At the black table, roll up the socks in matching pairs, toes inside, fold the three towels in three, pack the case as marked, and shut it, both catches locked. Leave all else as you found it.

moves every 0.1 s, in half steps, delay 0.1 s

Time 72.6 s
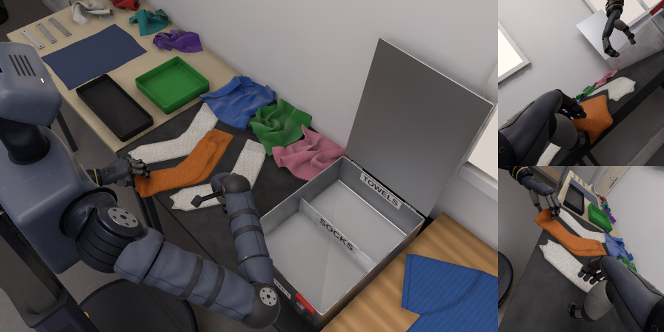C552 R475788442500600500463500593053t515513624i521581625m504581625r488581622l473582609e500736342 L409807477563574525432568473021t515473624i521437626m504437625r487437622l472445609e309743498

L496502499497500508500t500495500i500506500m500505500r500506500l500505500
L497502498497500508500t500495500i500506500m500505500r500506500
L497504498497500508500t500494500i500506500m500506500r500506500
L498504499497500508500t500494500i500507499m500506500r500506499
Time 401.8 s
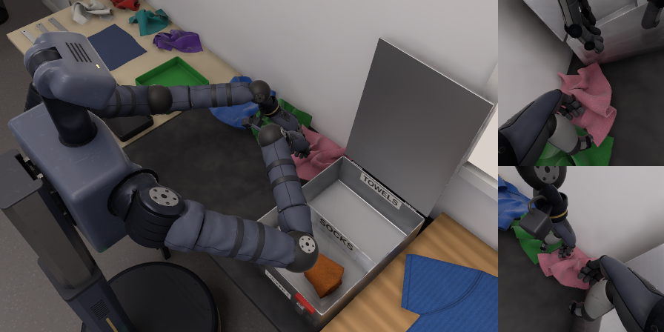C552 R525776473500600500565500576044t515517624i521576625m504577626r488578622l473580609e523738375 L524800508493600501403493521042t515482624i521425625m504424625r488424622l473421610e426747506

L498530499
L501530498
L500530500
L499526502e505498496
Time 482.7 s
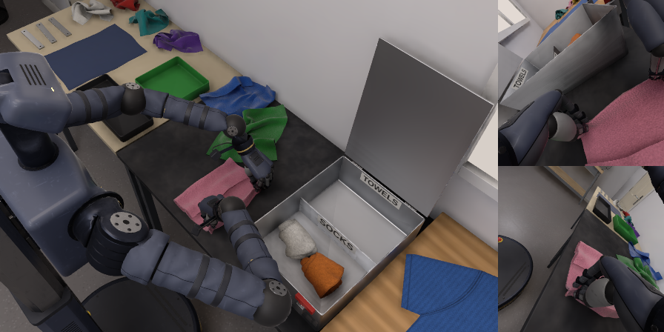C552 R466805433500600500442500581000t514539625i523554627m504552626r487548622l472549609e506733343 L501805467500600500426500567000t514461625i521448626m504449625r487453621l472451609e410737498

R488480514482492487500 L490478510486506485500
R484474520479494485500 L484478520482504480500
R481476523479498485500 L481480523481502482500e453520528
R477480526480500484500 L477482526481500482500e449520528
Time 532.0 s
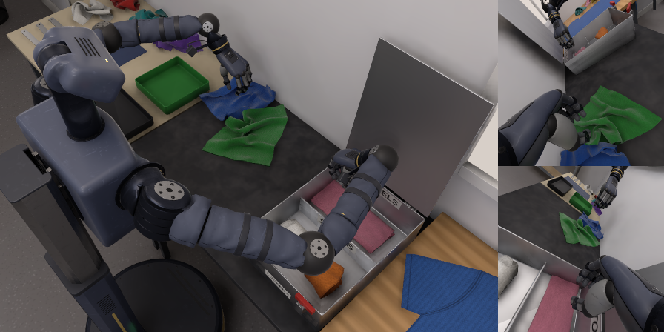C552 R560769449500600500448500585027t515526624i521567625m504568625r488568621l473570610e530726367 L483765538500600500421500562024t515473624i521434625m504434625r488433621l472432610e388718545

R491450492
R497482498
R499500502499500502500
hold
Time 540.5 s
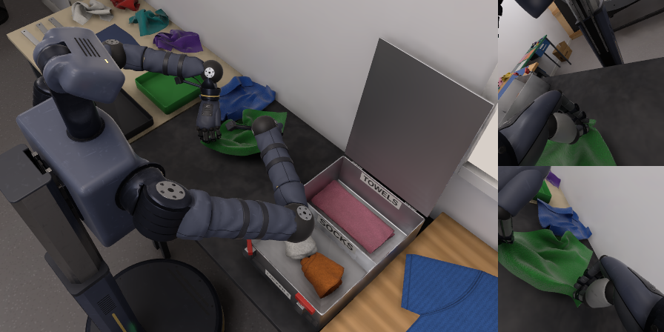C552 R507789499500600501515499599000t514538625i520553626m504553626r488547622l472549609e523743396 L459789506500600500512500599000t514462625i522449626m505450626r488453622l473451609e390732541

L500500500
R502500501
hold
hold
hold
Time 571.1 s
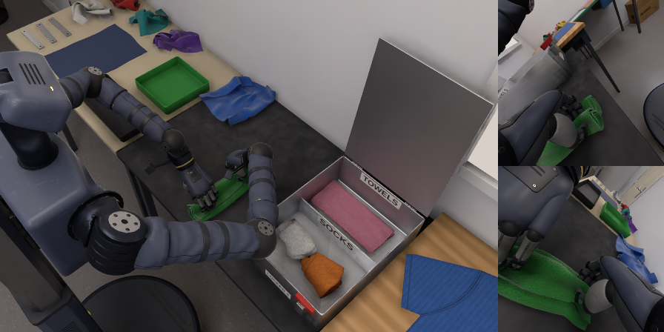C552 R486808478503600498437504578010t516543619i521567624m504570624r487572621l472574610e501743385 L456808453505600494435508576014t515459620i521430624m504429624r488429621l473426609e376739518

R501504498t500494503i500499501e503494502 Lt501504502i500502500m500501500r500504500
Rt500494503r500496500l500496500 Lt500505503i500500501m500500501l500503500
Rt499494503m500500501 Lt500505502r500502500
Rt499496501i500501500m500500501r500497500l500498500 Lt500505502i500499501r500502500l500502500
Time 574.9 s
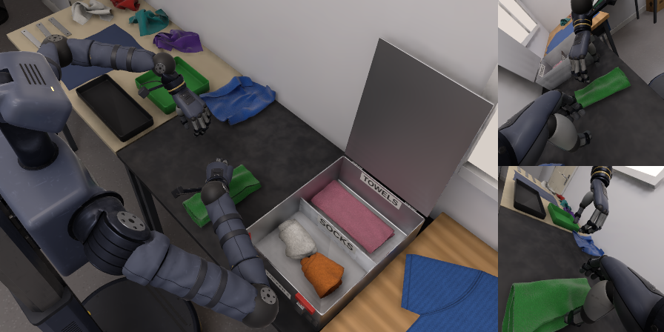C552 R469788457502596527502473596080t515499624i521594626m504594625r487595622l473594607e500747347 L451773503500600499424500565030t515476624i521431625m504430625r488430621l472428609e356717527

R465514470511530498500 L513484555
R463524469509532497500 L504494522503498500500
R463532469508534496500 L500500503
R462532471508534496500e428558481
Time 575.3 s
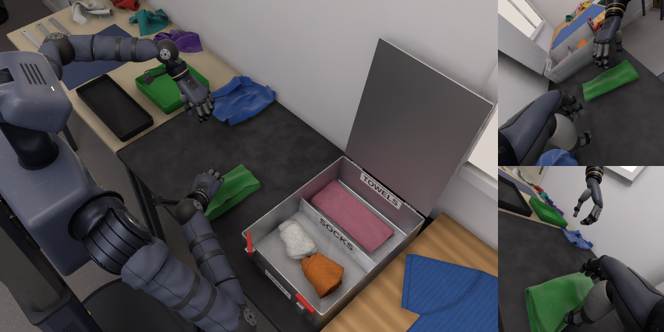C552 R462791450509594533524466591080t515499624i521594626m504594625r487595622l473594607e488759340 L453771513500600500422500562030t515476624i521431625m504430625r488430621l472428609e357715528

R462532471508532496500
R463532472506532495500
R463534472505532496500
R463532472508532496500
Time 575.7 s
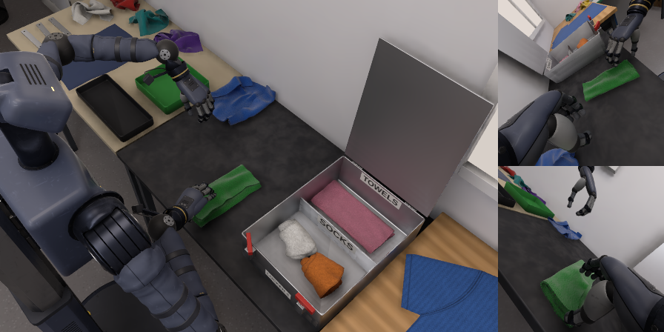C552 R454798444519592534544460581080t515499624i521594626m504594625r487595622l473594607e472771335 L453771513500600500422500562030t515476624i521431625m504430625r488430621l472428609e357715528

R472520481505522496500
hold
hold
hold
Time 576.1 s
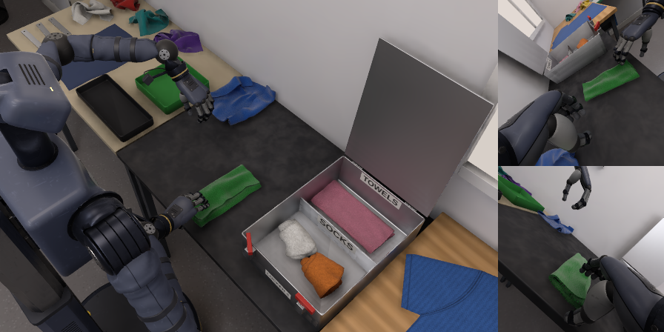C552 R450801441525590534553457573080t515499624i521594626m504594625r487595622l473594607e460776333 L452770513500600500422500562030t515476624i521431625m504430625r488430621l472428609e357715528

R499532502500504500500
R493558503500508500500e482508505
R493552503
R499532502
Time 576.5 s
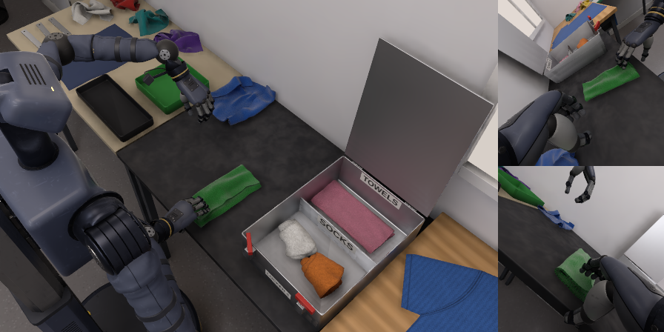C552 R449809441526591533556458571080t515499624i521594626m504594625r487595622l473594607e458777333 L453770513500600500422500562030t515476624i521431625m504430625r488430621l472428609e357715528

R500524500
R501520498
hold
R498506499
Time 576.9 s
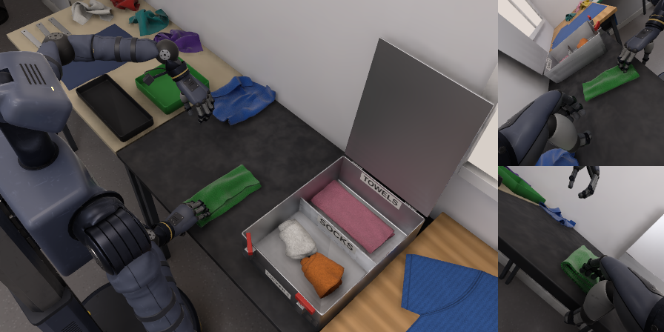C552 R449813441527590534556457571080t515499624i521594625m504595625r487595622l473594607e457777333 L453771513500600500422500562030t515476624i521431625m504430625r488430621l472428609e357715528

R500504500
hold
R501504498500500500500t500504500i500496500m500495501r500497500l500496502
R502504487505496496500t500512500i500488500m500487501r500489500l500489502
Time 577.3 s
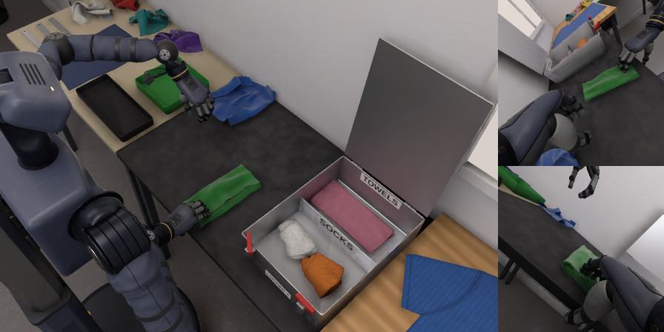C552 R449813441527590534556457571081t515499624i521595625m504595625r487595622l472594607e456777333 L453771513500600500422500562030t515476624i521431625m504430625r488430621l472428609e357715528

R505506475507490493500t500512500i500488500m500488500
R504508469510488492500t500503500i500498500m500499500r500495500l500499500
R506510467511488491500t499507500i500496500m500498500r500495500l500500499
R506510467513488492500t499507500i500495500m500498500l500499500
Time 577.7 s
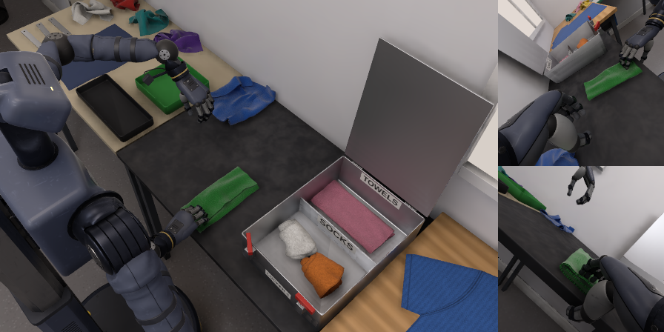C552 R450814437529586542548449571065t516508625i521589625m504588625r487586622l472586609e459774328 L453770513500600500422500562030t515476624i521431625m504430625r488430621l472428609e357715528

R504508469512488494500t500508500i500493500m500496500
R504508469512488494500t500500499i500497500
R504506469513488492500t500501500m500499500r500496499l500498500
R503506468513488492500t500511499i499492500m500496500l500498500
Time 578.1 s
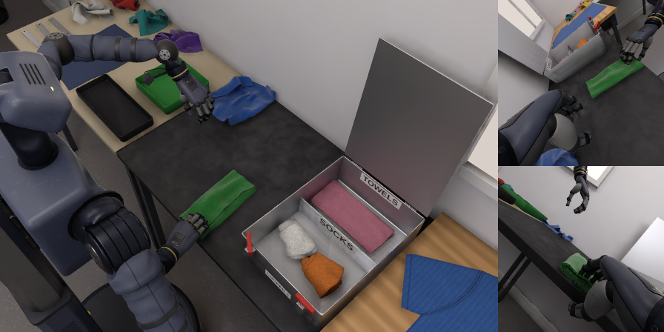C552 R451814431530579553539439569056t515515624i521586625m504586625r487584622l472584609e463768321 L453771513500600500422500562030t515476624i521431625m504430625r488430621l472428609e357715528

R503506468513488495500t500498500i500496500m500497500r500499500l500501500
R503508468513488495500i500496500m500496500
R503508468513488495500l500501500
R501508467515488493500i500497500m499497500
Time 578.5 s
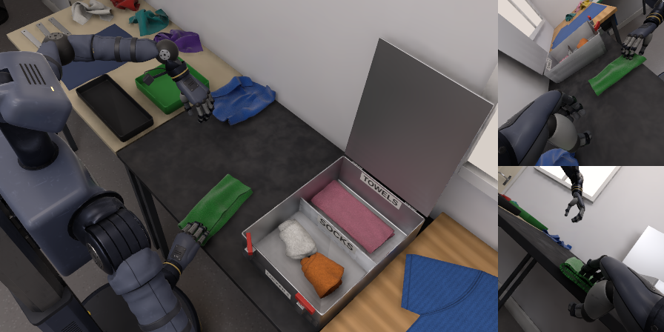C552 R452815425529572563529430566054t515514624i521583625m504583625r487583622l472584609e466762316 L453771513500600500422500562030t515476624i521431625m504430625r488430621l472428609e357715528

R502508470515488493500i500496500m499496500
R502510480513488495500
R503508492512490496500r501499500
R503506500508492499500i500496500
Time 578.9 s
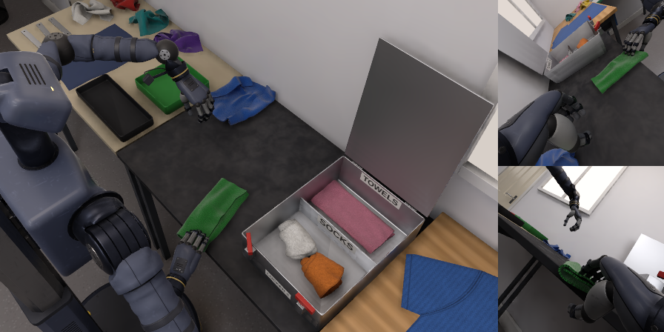C552 R452816421526563573521422560055t515513624i521583625m504582626r487583622l472584609e470759315 L453770513500600500422500562030t515476624i521431625m504430625r488430621l472428609e357715528

Rm500496499
R501504498
Rr500499500
Rt500504500i500494500m500494500r499495500l500496500
R500502500500502500500t500512500i500488500m500488500r499488500l500488500
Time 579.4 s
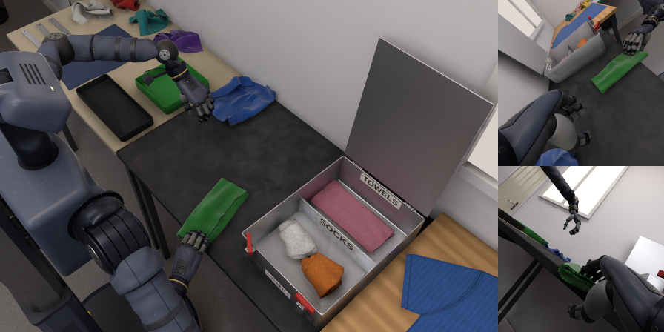C552 R452816421525561576519421558054t515513624i521582625m504582625r488582622l472584609e471759315 L453771513500600500422500562030t515476624i521431625m504430625r488430621l472428609e357715528

R500500500501504498500t500512500i500488500m500491500r500488500l500488500
Rt500510500i500502499m500502499r500488500l500490500
R500504500500502500500t500501500i500496499m500497499r500494499l500498500
R502502501t501509498i500490499m501493499l500499500
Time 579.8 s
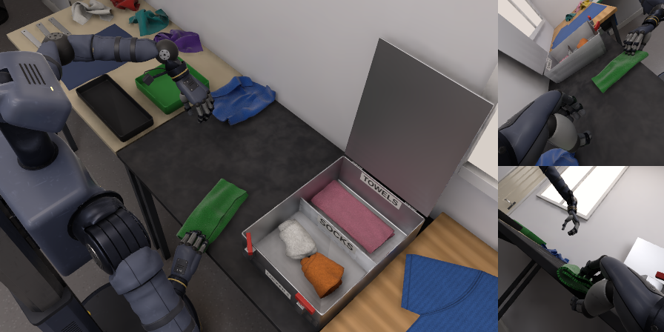C552 R452815421527559576519419556038t515525624i521578625m504578625r487573623l472570609e470760316 L453770513500600500422500562030t515476624i521431625m504430625r488430621l472428609e357715528

R502500501502500501500t500503500i500491500m500492500r501497499l500498500
R502500501503500500500i500493500m500490500
R502500501i500501500m500495500
R502500504503500500500t500498500i500498499m500499499
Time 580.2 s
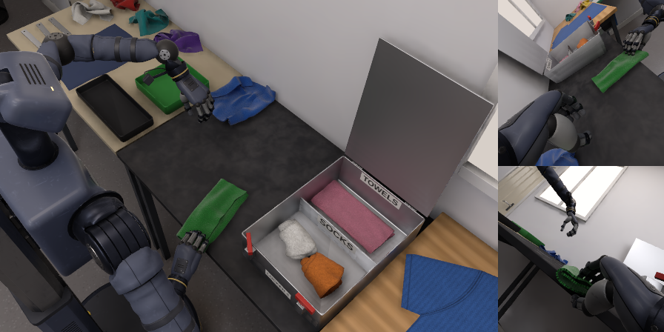C552 R453814422527557577518418554029t515528624i521572626m504572626r488572622l472569609e470760316 L453771513500600500422500562030t515476624i521431625m504430625r488430621l472428609e357715528

R502500504t501510497i499492498m500496498r500498499l500499500
R502498504t500501500i500496500m500496500r500496500
R502498504503500500500t499498501i500496501r500495500
Ri500496500m500496500
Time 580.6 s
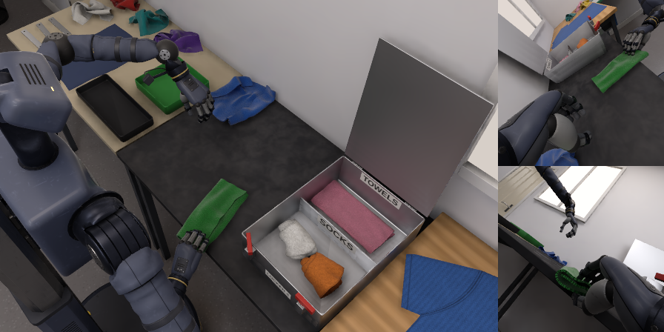C552 R453813423527556578518417553023t516532623i521569625m504569625r488569622l472568609e470760316 L453771513500600500422500562030t515476624i521431625m504430625r488430621l472428609e357715528

Rt500506499m500498499r500496500l500498500
Rt502517495i500492497m500495498r500496500l500497500
Rt502518494i500491497
R500502500t501508497i500494498m500496499r500497499
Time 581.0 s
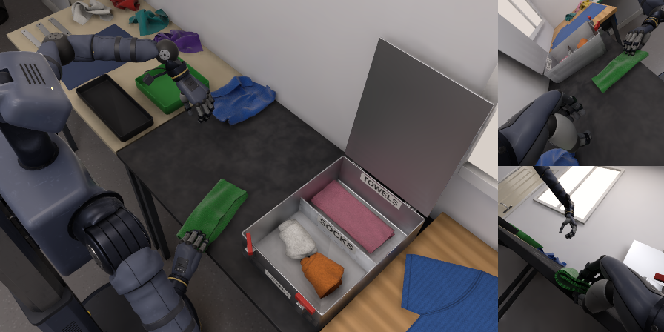C552 R453813423527555579518416552011t516540622i521566625m504567624r488565622l472566609e470761317 L453770513500600500422500562030t515476624i521431625m504430625r488430621l472428609e357715528

Rt500500501i499496499m500498500
Rt499497501i499497500
R500502500496502502500t499497501r500497500l500499500
R502500501484502506500t499497501i500498500
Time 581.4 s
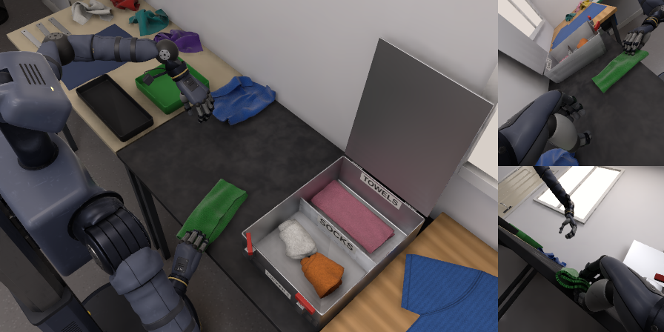C552 R453813423527555579518417552012t516539622i521566625m504566625r487565622l472565609e470761317 L453770513500600500422500562030t515476624i521431625m504430625r488430621l472428609e357715528

R503496500472500509500t500496501i500499500m500499500l500499500
R501494498466500513500t500496501
R502494501466500513500t500497501l500499500e516478487
R502496501465500512500t500498501i500499500r500497499
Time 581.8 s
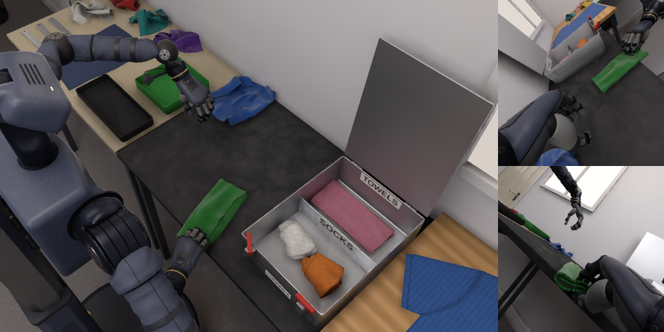C552 R453812423524571567523429567017t515535623i521566625m504566625r487564622l472564609e471757314 L453771513500600500422500562030t515476624i521431625m504430625r488430621l472428609e357715528

R500496500469500510500t500498501m500499500
R498498499480500508500i501500500
Ri500499500
hold
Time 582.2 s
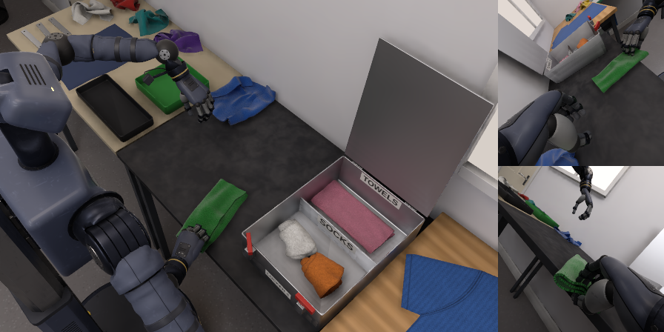C552 R453811422519582553527443578020t515532624i521567625m503567625r487563622l472563609e474754313 L453770513500600500422500562030t515476624i521431625m504430625r488430621l472428609e357715528

hold
R502500501491500503500t500502499i500498499
R504496505481500506500t501511496i500493498m501496499
R503496507477500508500t502521492i500487496m501493498
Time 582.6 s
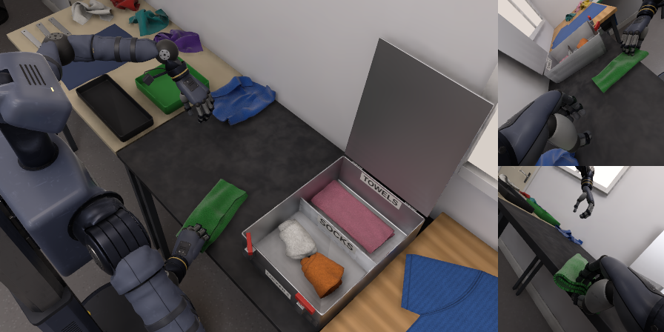C552 R453811423518585550528447580018t515534624i521566625m504566625r487563622l472563609e474754313 L453770513500600500422500562030t515476624i521431625m504430625r488430621l472428609e357715528

R503496507476500510500t503526489i499484495m501492497
R503496507476500510500t503520491
R502496504477500508500l500499500
R502498504477500508500t503518491m500493498r500499500
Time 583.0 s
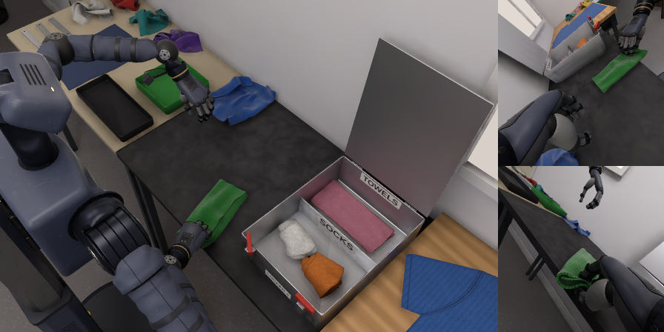C552 R453810424513593535531463588005t516543621i521563624m505563624r487561621l472563609e478754316 L453771513500600500422500562030t515476624i521431625m504430625r488430621l472428609e357715528

R500500503477500508500t503519491
R500500500484500506500i500486495r500499500l500499500
Rr500499500
Ri500485495m500493498
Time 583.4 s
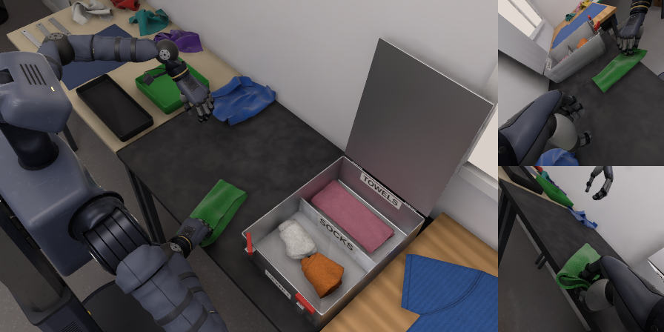C552 R454809424509597523532475591005t516543621i521563624m504563624r487560621l472562609e481754320 L453771513500600500422500562030t515476624i521431625m504430625r488430621l472428609e357715528

Rr500499500
Rl500499500
R500504500t502520490m500493498r500499500
R500502503
R504490512
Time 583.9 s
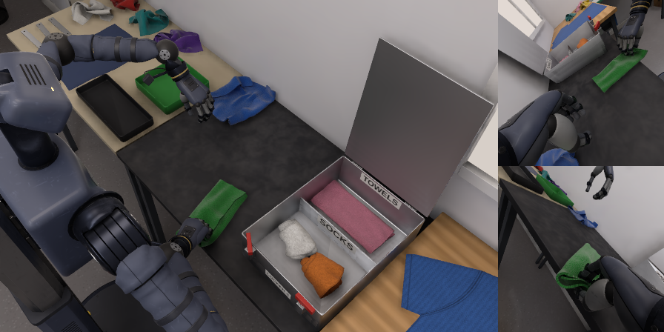C552 R454809424509597523532475591004t516543621i521562624m504562624r487559621l472561609e481754320 L453771513500600500422500562030t515476624i521431625m504430625r488430621l472428609e357715528

R510476524496502502500r500499500
R512468532494502501500m500493498
R512464535494502501500e520508541
R509462536493502503500
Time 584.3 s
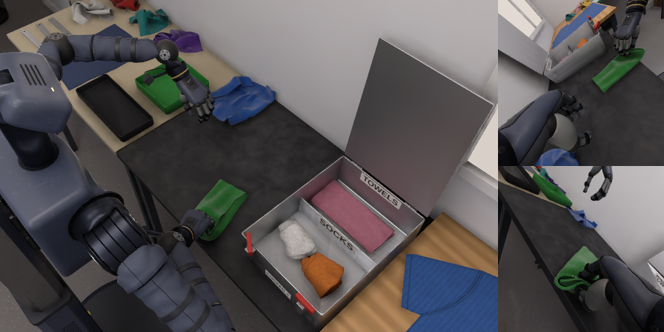C552 R455804429508598520533478592004t516543621i522562624m504562625r487558621l472560609e483756325 L453771513500600500422500562030t515476624i521431625m504430625r488430621l472428609e357715528

R509460536493500503500t502520490i499485495l500499500
R510458538493500503500
R510456538493500503500t502521490m501493497r500499500
R510458538493500503500
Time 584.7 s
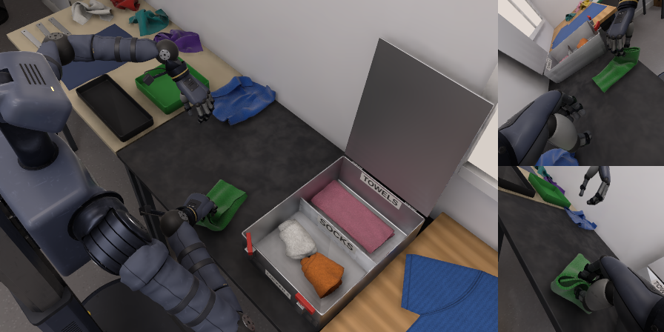C552 R457796437506599516534483592004t516543621i522562625m504561625r487558621l472560609e487758335 L453771513500600500422500562030t515476624i521431625m504430625r488430621l472428609e357715528

R510458538493498503500m500492497
R516446540493496503500i498485495
R523432540494494501500e536478564
R526426543494492501500i499484494l500499500e539470563
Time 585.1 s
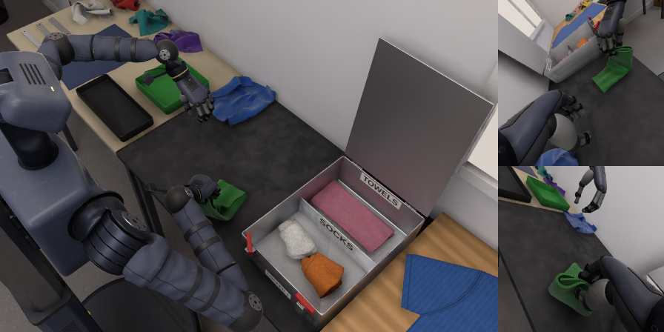C552 R460785445504599511532488594003t516543622i521562625m504561625r487557621l472559609e491759348 L453770513500600500422500562030t515476624i521431625m504430625r488430621l472428609e357715528

R526426543496492502500t503522489r500499500e535468561
R526426543496492502500e531466561
R525426542496492502500e528464561
R525426542496492502500e525460559
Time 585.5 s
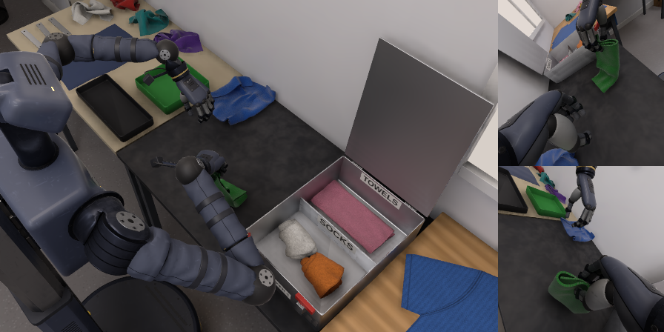C552 R466769454503600508527492596003t516543622i521562625m504561625r487557621l472559609e499752361 L453771513500600500422500562030t515476624i521431625m504430625r488430621l472428609e357715528

R526428540496490502500
R532432527497486500500
R540438513498484499500 L500500500
R543440505500482500500
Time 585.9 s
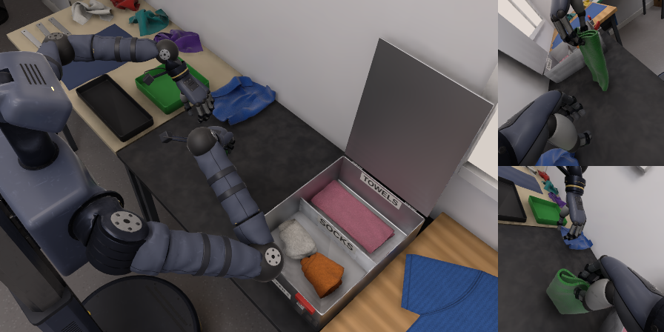C552 R472755461501600505518495598003t516543622i521562625m504561625r487556621l472559609e504743371 L453771513500600500422500562030t515476624i521431625m504430625r488430621l472428609e357715528

R544440504500480500500
R543442505500480500500
R541442507497480500500
R541442507497480500500
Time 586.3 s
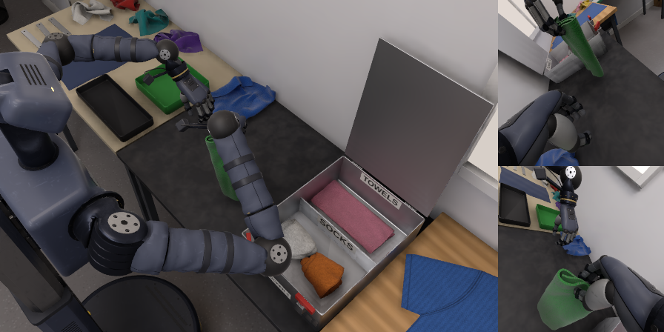C552 R481742462500600505504495600003t517543622i521562625m504560625r487556621l472559609e508735371 L453770513500600500422500562030t515476624i521431625m504430625r488430621l472428609e357715528

R544442504500480500500
R548454497500480500500
R554466489500480500500
R558472487500478500500
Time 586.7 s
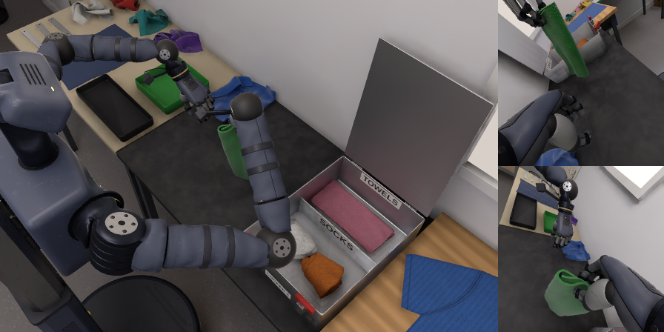C552 R490731462500600504489496599003t517543622i521562625m504560624r487556621l472559609e510728372 L453770513500600500422500562030t515476624i521431625m504430625r488430621l472428609e357715528

R558474487500478500500
R557472488500478500500
R551474489500480500500
R532484493501488498500
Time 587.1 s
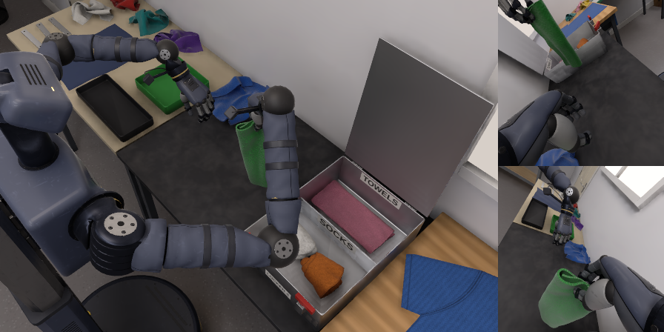C552 R503726460499600504473496596003t518543622i521562625m504560624r487556621l472559609e511725371 L453770513500600500422500562030t515476624i521431625m504430625r488430621l472428609e357715528

hold
R501500498
R500500500498500499500
hold
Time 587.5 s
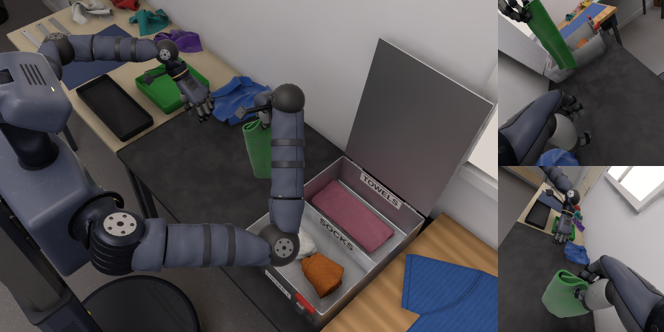C552 R506724459499600504470496595003t518543622i521562625m504560624r487556621l472559609e511723371 L453770513500600500422500562030t515476624i521431625m504430625r488430621l472428609e357715528

hold
hold
hold
B502500500
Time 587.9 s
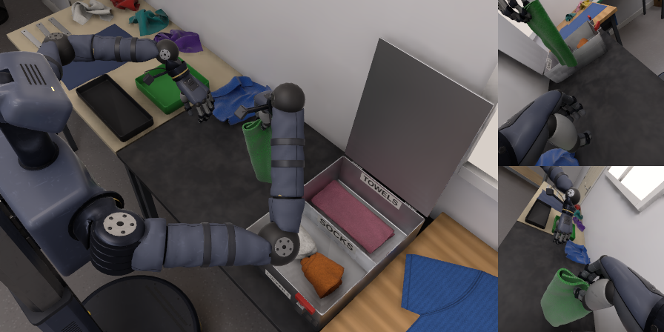C552 R506724459500600504470496595003t518543622i521562625m504560624r487556621l472559609e511723372 L453770513500600500422500562030t515476624i521431625m504430625r488430621l472428609e357715528

B510500500
B525500500
B540500500
B548500500
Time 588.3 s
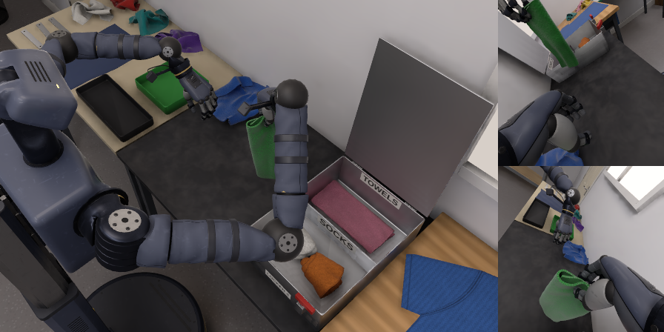C552 R509723463500600504470496595003t518543622i521562625m504560624r487556621l472558609e515723375 L457770516501600501422500562030t515476624i521431625m504430625r488430621l472428609e361715531

B548500500
B541500500
B528500500
B512500500
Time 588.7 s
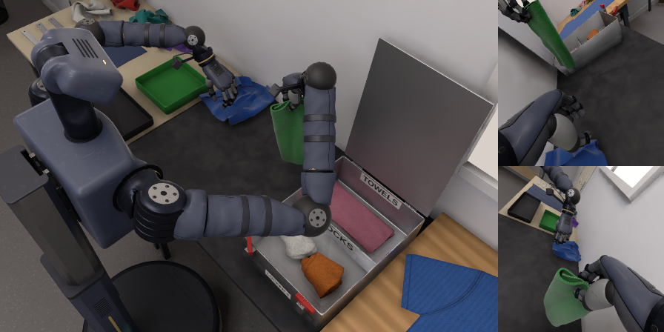C552 R526725478499600503470497595003t518543622i521562625m504560624r487556621l472558609e529723388 L472771531500600500422500562030t515476624i521431625m504430625r488430621l472428609e375715544

hold
hold
hold
hold
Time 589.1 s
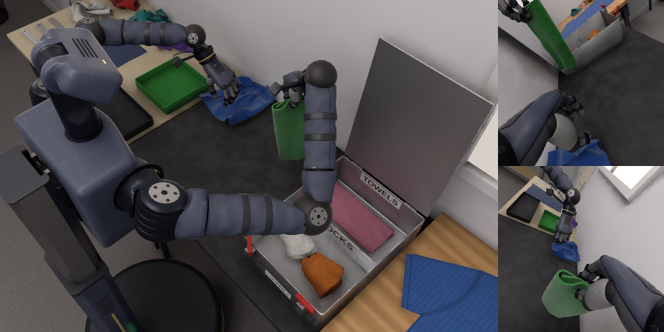C552 R525724477500600504470496595003t518543622i521562625m504560624r487556621l472558609e531723390 L472770531500600501422500562030t515476624i521431625m504430625r488430621l472428609e377715546

hold
hold
hold
hold
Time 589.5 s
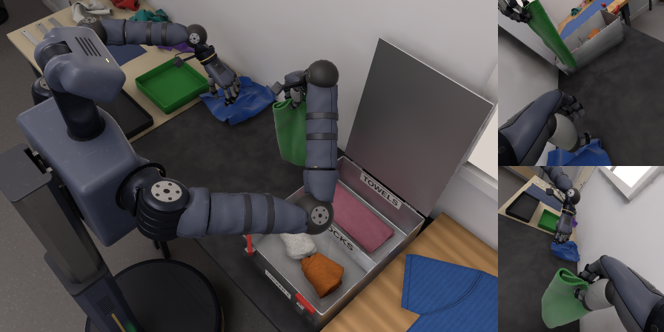C552 R526725478499600504470496595003t518543622i521562625m504560624r487556621l472558609e531723390 L473771531500600500422500562030t515476624i521431625m504430625r488430621l472428609e377715546

hold
hold
hold
hold
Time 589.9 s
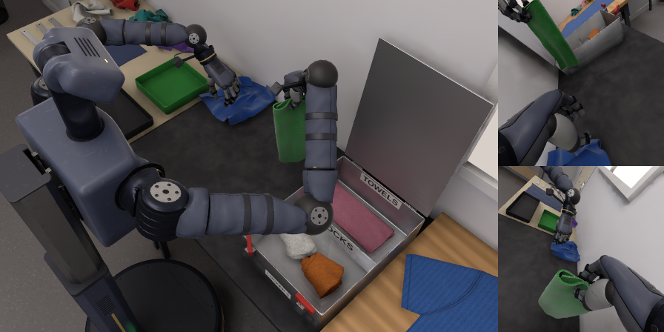C552 R526724478500600504470496595003t518543622i521562625m504560624r487556621l472558609e531723390 L473771531500600500422500562030t515476624i521431625m504430625r488430621l472428609e377715546

hold
hold
hold
hold
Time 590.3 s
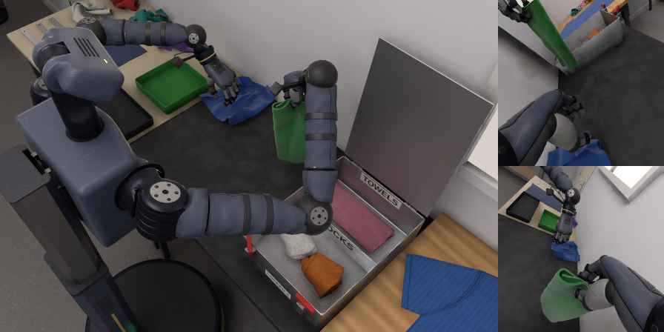C552 R526724478500600504470496595003t518543622i521562625m504560624r487556621l472558609e531723390 L473770531500600500422500562030t515476624i521431625m504430625r488430621l472428609e377715546

hold
hold
hold
hold
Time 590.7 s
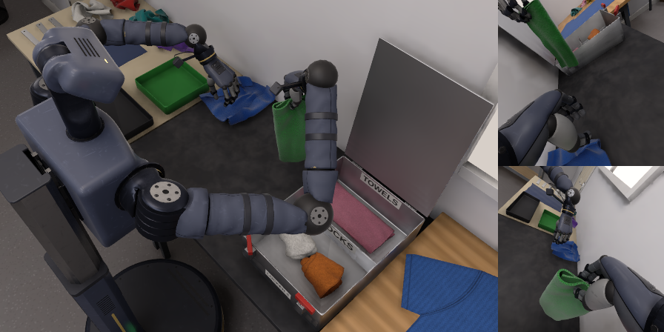C552 R526724478500600504470496595003t518543622i521562625m504560624r487556621l472558609e531723390 L473770531500600500422500562030t515476624i521431625m504430625r488430621l472428609e377715546

hold
hold
hold
hold
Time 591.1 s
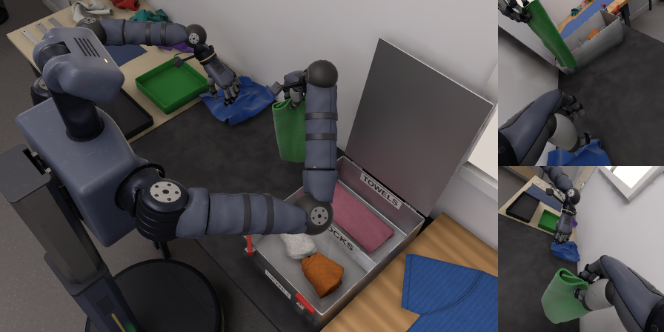C552 R526724478500600504470496595003t518543622i521562625m504560624r487556621l472558609e531723390 L473770531500600500422500562030t515476624i521431625m504430625r488430621l472428609e377715546

hold
hold
hold
hold
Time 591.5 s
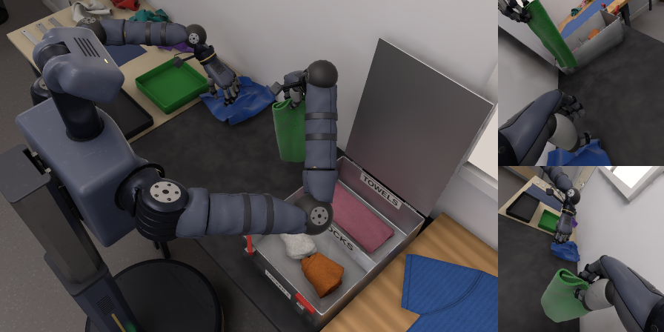C552 R526724478500600504470496595003t518543622i521562625m504560624r487556621l472558609e531723390 L473770531500600500422500562030t515476624i521431625m504430625r488430621l472428609e377715546

hold
hold
hold
hold
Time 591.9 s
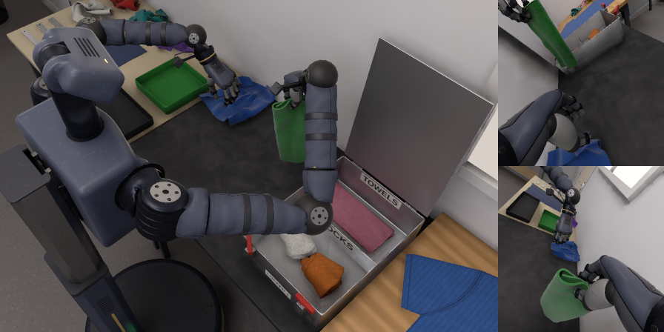C552 R526724478500600504470496595003t518543622i521562625m504560624r487556621l472558609e531723390 L473770531500600500422500562030t515476624i521431625m504430625r488430621l472428609e377715546

hold
hold
hold
hold
